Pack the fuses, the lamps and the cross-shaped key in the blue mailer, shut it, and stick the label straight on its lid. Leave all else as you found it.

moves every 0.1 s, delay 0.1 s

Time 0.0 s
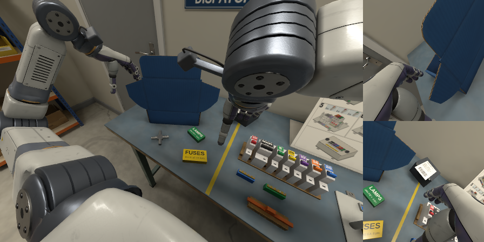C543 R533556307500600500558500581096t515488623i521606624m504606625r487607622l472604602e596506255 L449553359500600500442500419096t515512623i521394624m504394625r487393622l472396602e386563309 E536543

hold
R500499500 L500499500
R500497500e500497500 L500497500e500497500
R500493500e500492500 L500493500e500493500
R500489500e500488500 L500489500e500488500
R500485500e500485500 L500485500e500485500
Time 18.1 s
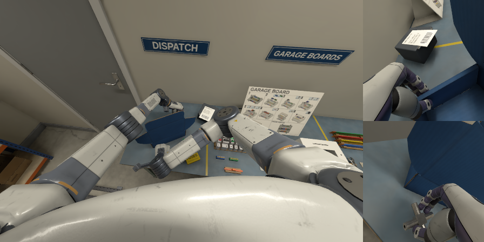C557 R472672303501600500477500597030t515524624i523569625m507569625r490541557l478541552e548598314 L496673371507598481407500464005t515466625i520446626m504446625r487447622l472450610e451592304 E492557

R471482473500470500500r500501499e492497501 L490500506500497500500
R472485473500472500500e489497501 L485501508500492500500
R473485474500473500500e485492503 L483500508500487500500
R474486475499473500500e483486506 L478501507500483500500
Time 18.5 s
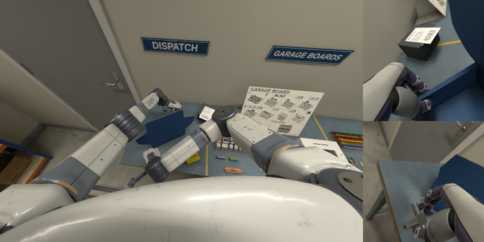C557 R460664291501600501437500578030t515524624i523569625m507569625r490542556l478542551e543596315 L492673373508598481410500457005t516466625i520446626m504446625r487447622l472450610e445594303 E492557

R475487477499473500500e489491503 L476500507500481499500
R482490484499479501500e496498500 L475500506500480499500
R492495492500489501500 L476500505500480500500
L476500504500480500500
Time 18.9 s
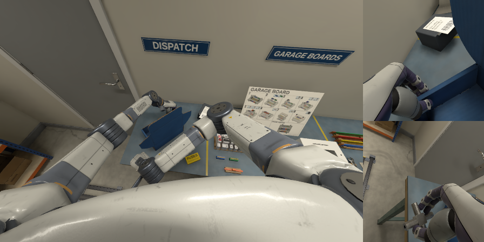C557 R452660283501600500416500554030t515524624i523569625m507569625r490542556l478542551e541594316 L483673376514598484423500436005t515466625i520446626m504446625r487447622l472450610e431599297 E492557

R501499500 L475500503500480500500
L473501502500480500500t501481493m500502499
L472501500500480500500
L473500498500480500500
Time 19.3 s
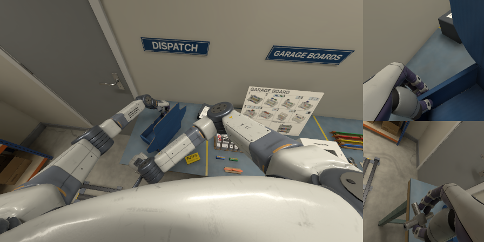C557 R451659283500600500415500553030t515524624i523569625m507569625r490542556l478542551e540594316 L473673377517598488443500418005t515466625i520446626m504446625r487447622l472450610e419602292 E492557

L473500497500480500500
L474500496500480500500
L473500495500480500500e477501484
L474500493500480500500e479502483
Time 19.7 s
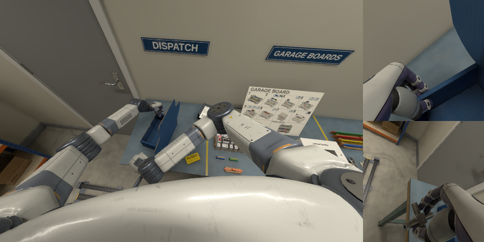C557 R451659283500600500415500553030t515524624i523569625m507569625r490542556l478542551e540594316 L463673376520598493468500405005t515466625i520446626m504446625r487447622l472450610e409603285 E492557

L473500491500480500500
L475501490500480499500
L475500489500480500500
L476500488499480500500
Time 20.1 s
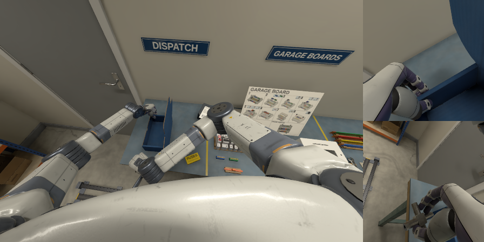C557 R451660283500600500415500553030t515524624i523569625m507569625r490542556l478542551e541594316 L454673373521598498491500400005t515465625i520446626m504445625r487447622l472450610e404605279 E492557

L475500487499480500500
L476500486500480500500t501481494m501501500
L477501484500480500500
L479500483500480500500
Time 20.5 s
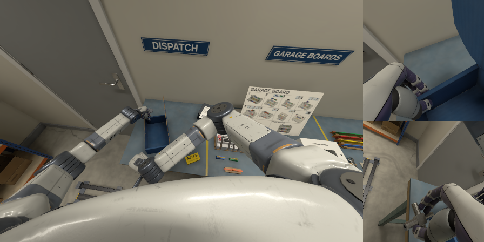C557 R451660283500600500415500553030t515524624i523569625m507569625r490542556l478542551e541594316 L443673368520598504521500402005t515466625i520446626m504445625r487447622l472450610e399610268 E492557

L479500482500480500500
L480500481500481500500e495506482
L481501480500480500500e495506482
L483500480500480500500
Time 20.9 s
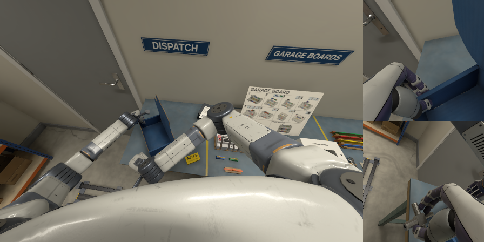C557 R451660283500600500415500553030t515524624i523569625m507569625r490542556l478542551e540594316 L434673361519598510546500411005t515466625i520446626m505445625r487447622l472450610e397613260 E492557

L484500479500480500500
L485500478500481500500
L486501477500480500500
L488501479499482500500
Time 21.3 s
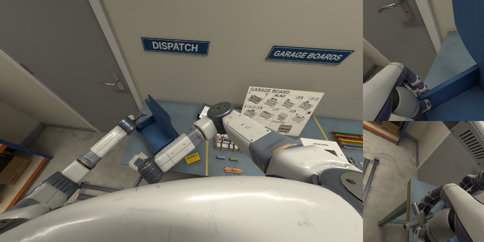C557 R451659283500600500415500553030t515524624i523569625m507569625r490542556l478542551e540594316 L429673353516598514566500425005t515465625i520446626m505445625r487447622l472450610e397615255 E492557

L491500481499484500500
L495500487499489500500
Rt502516496i500493499r499501500
hold
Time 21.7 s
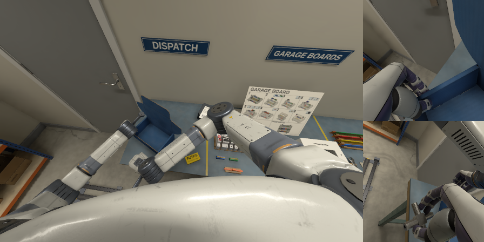C557 R451659283500600500415500553030t515524624i523569625m507569625r490542556l478542551e540594316 L425673346512598517580500441005t515465625i520446626m505445625r487447622l472450610e399617250 E492557

L500500500500500500500
hold
R501500503 L500500500t501487496i500509497r500503499
R503500514 Lt500496499i500503499m500501500r500501500
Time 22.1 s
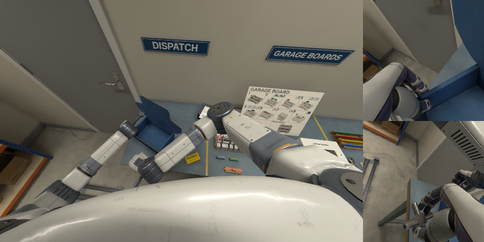C557 R451659283500600500415500553030t516524624i524569625m507569625r489543556l478542551e540594316 L425673346512598517581500442005t515465625i520446626m505445625r487447622l472450610e399618250 E492557

R506501527 L500497501t500501500i500499500m500499500r500499500l500499500
R508501535 L501490501t500503500i499497500m500496500r500496500l500496500
R510500537e519485511 L501481501500501500500t500505500i499491501m500494500r500496500l500494500e492494502
R510499538e518483511 L500473501500506500500t500512499i500483499m500488500r501487499l500480500
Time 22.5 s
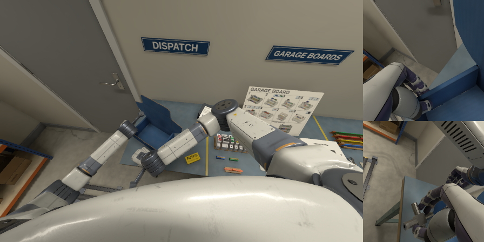C557 R454660293500600500415500553030t516524624i524569625m507569625r489543556l478542551e547590319 L425670346512598517581500441010t515468625i520443626m505443625r487444622l472447610e398617250 E492557

R509499539e517483510 L498466502500513499500t500508499i501488499m500489500r501490499l500485500
R509499539500501500500e516485508 L499459507500521498500t500504499r501492499
R509499540e515485508 L499454512501527498500i501499500r500495500l501495499
R509499541500501500500 L500452517501530498500t500499500
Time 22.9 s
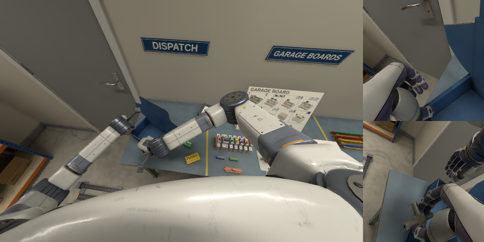C557 R457660307500600500415500553030t516524624i524569625m507569625r489543556l478542551e552585322 L425659347516598515571499430031t515477624i521430625m504431625r488434621l472432610e391611251 E492557

R508499540 L502453520500531498500i500501500
R506501537500501500500 L505456523500530497500l500499500
R506504534 L506461524500531497500
R504507530500501500500e501494502 L507467525500531498500
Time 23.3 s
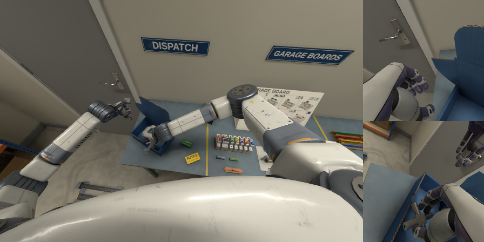C557 R460660322500600500416500554030t516524624i524569625m507569625r489543556l478542551e557580325 L426640354523597507537498407030t515476624i521431626m504431625r488431622l473428609e382600256 E492557

R503509525500501500500e500497501 L508473525500530498500
R501507514e499500500 L510479526500530497500
Re500501500 L512486526501531497500
R500500500 L514493525501531498500
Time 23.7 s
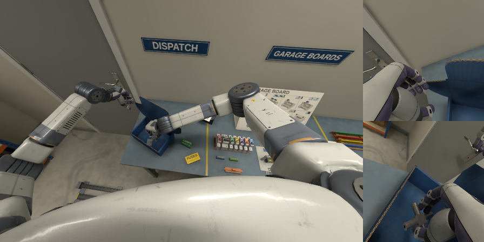C557 R461663332501600500417501555030t516524624i524569625m507569625r489543556l478542551e557579325 L429629364527596496496497400030t515476624i521431626m504431625r488431622l472428609e381592266 E492557

L514501523501530498500
L513511519501529498500
L510518514501525498500
L506514507500516499500
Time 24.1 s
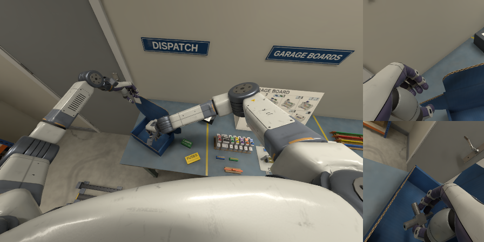C557 R461663332500600500417500555030t516524624i524569625m507569625r489543556l478542551e557579325 L435630373527595485452499412030t515476624i521431626m504431625r488431622l472428609e392591282 E492557

hold
hold
L499500498501500500500
hold
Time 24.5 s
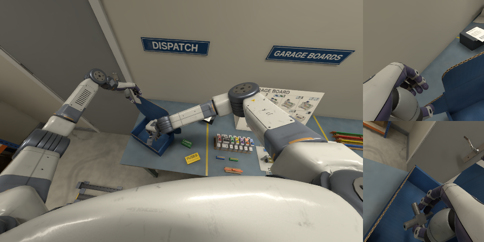C557 R461663332500600500417500555030t516524624i524569625m507569625r489543556l478542551e557579325 L436632375526595482444500417030t515476624i521431626m504431625r488431622l472428609e394590284 E492557

hold
R500503501
R499517500
R499532499500499500500 L500500500
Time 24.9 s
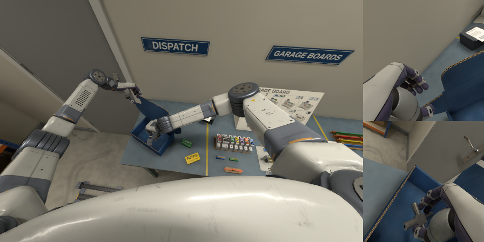C557 R461663332500600500417500555030t516524624i524569625m507569625r489543556l478542551e557579325 L435632374526595483444500417030t515476624i521431626m504431625r488431622l472428609e394591284 E492557

R499541498e491524489
R500540499e491523488
R500532500e492519490
R500524500e495515492
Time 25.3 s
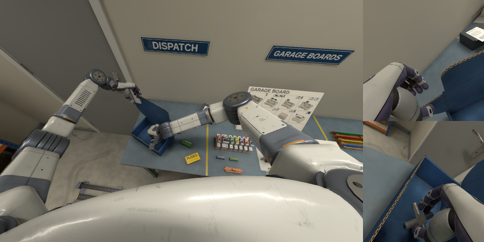C557 R461677332501600500416501555030t516524624i524569625m507569625r489543556l478542551e554588321 L435632374526595483444500417030t515476624i521431626m504431625r488431622l472428609e394591284 E492557

R500515500
R500509500t501510498i500495499m499494498
R500504500
hold
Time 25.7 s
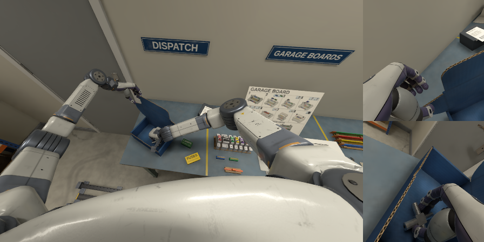C557 R461684332500600500416500555030t516524624i524569625m507569625r489543556l478542551e552592319 L435632374526595483444500417030t515476624i521431626m504431625r488431622l472428609e394591284 E492557

hold
Rt501513497
Rt501514497i500494499m499493498
Rt501507498i500497499m499496499
R500499500t500499500i500499500m500499500
R500498500t500498500i500502500m500502500
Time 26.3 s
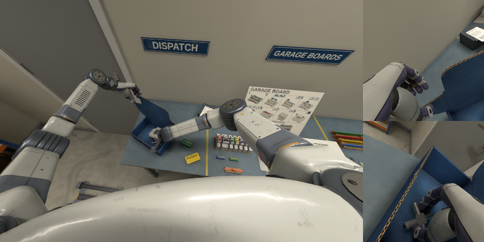C557 R461684332500600500416500555031t516523624i523569625m506569625r489543556l478542551e552592319 L435632374526595483444500417030t515476624i521431626m504431625r488431622l472428609e394591284 E492557

R500497500t500496500i500505500m500504500
R500490500t500491500i500512500m500511500r500499502l500499501
R500480500t500482500i500519500m500519500r500500504l500500503
R500468500r500499504l501498505
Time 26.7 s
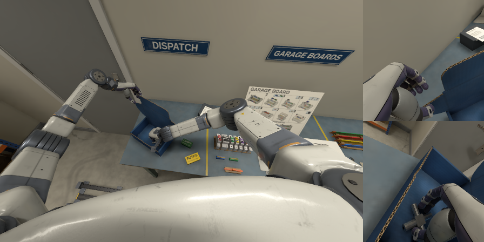C557 R461682332500600500416500555046t516516624i523578626m506577626r490542557l478541552e553590320 L435632374526595483444500417030t515476624i521431626m504431625r488431622l472428609e394591284 E492557

R500459499500501500500t500491500l501499503e509474513
R505455493499504501500r501497504l501498504e514475512
R513456483499508501500r500498505
R525467474498511501500
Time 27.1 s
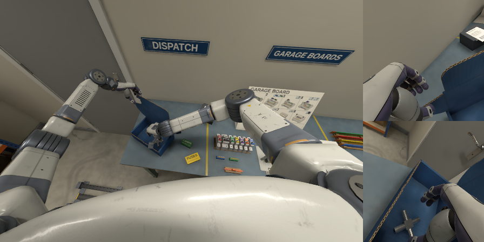C557 R462666330499600500418500558071t515504625i524590625m506590625r490540562l479539557e559582324 L436632374526595483444500417030t515476624i521431626m504431625r488431622l472428609e394591284 E492557

R535479469498513502500r500500502l500500502
R543492468498514502500r500500501e541511489
R548501469498513502500e542513485
R550505472498513502500e543512482
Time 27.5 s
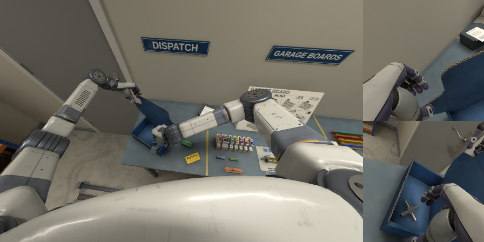C557 R476658318496600498430499571071t515504625i524590625m506590625r490540566l478539559e575585320 L435632374526595483444500417030t515476624i521431626m504431625r488431622l472428609e394591284 E492557

R550508475498512501500
R551510478498512501500
R552512481498512502500
R553514484498513502500e546505470
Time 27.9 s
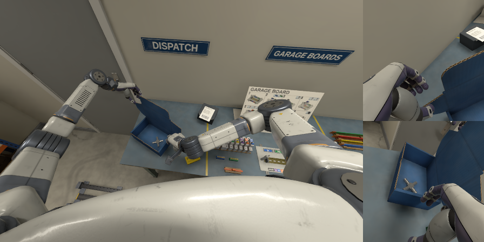C557 R496661309494600496443499582071t515504625i524590625m506590625r490540566l478539559e594590310 L435632374526595483444500417030t515476624i521431626m504431625r488431622l472428609e394591284 E492557

R553516487498514502500e542501469
R546520490499513501500e534501472
R535525494499512501500e523504476
R521523497499509501500e512506485
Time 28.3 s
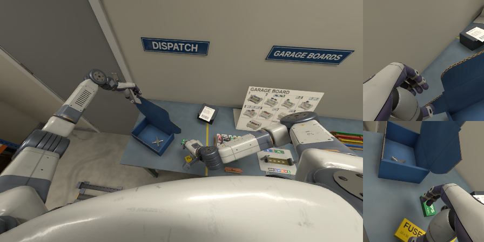C557 R515668304490599496459499591071t515504625i524590625m506590625r490540566l478539559e607591299 L435632375526595483444500417030t515476624i521431626m504431625r488431622l472428609e394591284 E492557

R509513500
hold
hold
R500500500
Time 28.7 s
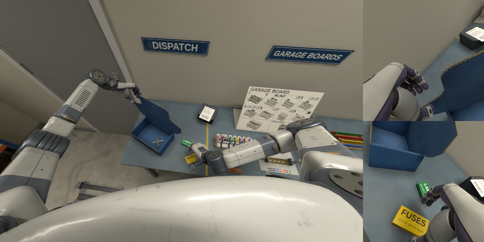C557 R519673304489599496464500593071t515504625i524590625m506590625r490540566l478539559e609592298 L435632374526595483444500417030t515476624i521431626m504431625r488431622l472428609e394591284 E492557

R500502500t500504500i500495500m500495500
R499513500
R498524501t500504500m500495500
R499527501t499504500i500495500m500495500
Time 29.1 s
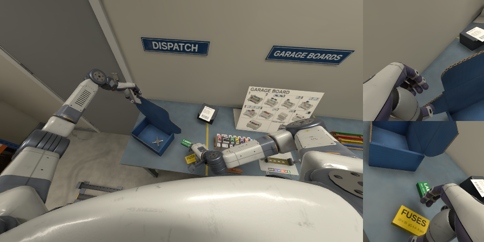C557 R519674304489599496464500593065t516506625i523586625m506586625r490540566l478539559e608593298 L435632375526595483444500417030t515476624i521431626m504431625r488431622l472428609e394591284 E492557

R499524501t499504500i500495500m500495500
R499516501t500504500i500495500m500495500e494506500
R500509501t500504500i500495500m500495500
R500503501t500504500i500495500m500495500
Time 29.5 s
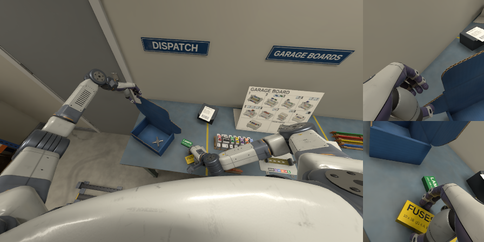C557 R519684304489599496464500593055t515511625i523581625m506581625r490540566l478539559e605597296 L435632374526595483444500417030t515476624i521431626m504431625r488431622l472428609e394591284 E492557

Rt500504500i500495500m500495500
Rt500504500i500495500m500495500
R500500500t500504500i500495500m500495500
Rt500504500i500495500m500495500
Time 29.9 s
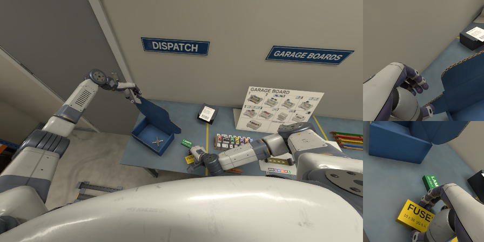C557 R519685304489599496464500593043t515516625i523574626m506574625r490540566l478539559e605597296 L435632374526595483444500417030t515476624i521431626m504431625r488431622l472428609e394591284 E492557

Rt500502500i500499500m500499500
Rt500507499i500498499m500498499r500500499l501500499
Rt501512498i500496499m500496498r500500497l501500497
Rt501513498m500495498
R500498500t501513498i499493499m500493498r500500497l501500497
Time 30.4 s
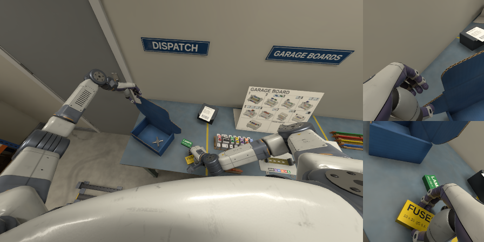C557 R519685304489599496464500593040t515517624i524573625m507573625r490540563l479539557e605597296 L435632374526595483444500417030t515476624i521431626m504431625r488431622l472428609e394591284 E492557

R500490500r500500497l501501497
R498479500
R489472501500502500500r500500497l500500498
R478469503500504500500r500501497l500500498e486499513
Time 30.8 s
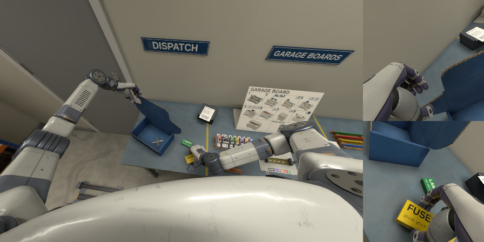C557 R518680304489599496464500593040t515517624i523572625m507572625r490540561l479540554e606596297 L435632374526595483444500417030t515476624i521431626m504431625r488431622l472428609e394591284 E492557

R465469506500506500500e473505519
R457470509500507500500e463509521
R453474512500508500500r500501498l500501499e456512520
R451475516500508500500e452511519
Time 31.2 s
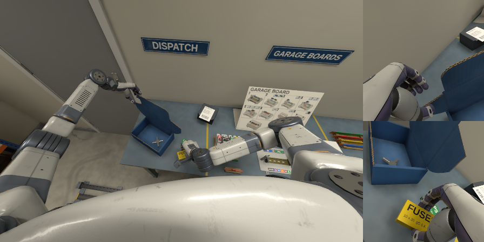C557 R504668307489599497472500596040t515517624i523572625m507572625r490541558l479540552e597597303 L435632374526595483444500417030t515476624i521431626m504431625r488431622l472428609e394591284 E492557

R452478518500509500500e450509517
R452480520500509500500r499501499l500501499e449507515
R452483523500509500500e449504513
R452485525500508500500e450502510
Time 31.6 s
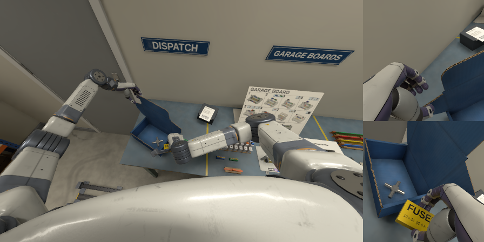C557 R483659316488599498486500599040t515517624i523572625m507572625r490542556l478541551e573601311 L435632374526595483444500417030t515476624i521431626m504431625r488431622l472428609e394591284 E492557

R452488527500508500500e450500507
R453491529500508500500e451499505
R454494531501508500500e451497503
R455498532501507500500e453496500
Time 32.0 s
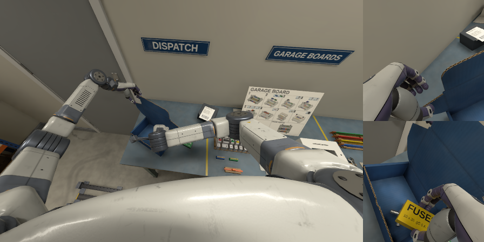C557 R466655325489599499495500600040t515517624i523572625m507572625r490542556l478542551e558601313 L435632374526595483444500417030t515476624i521431626m504431625r488431622l472428609e394591284 E492557

R456504533501505500500e455495498
R459510534500503501500e458495496
R467518530e464497493
R476522523e472499491
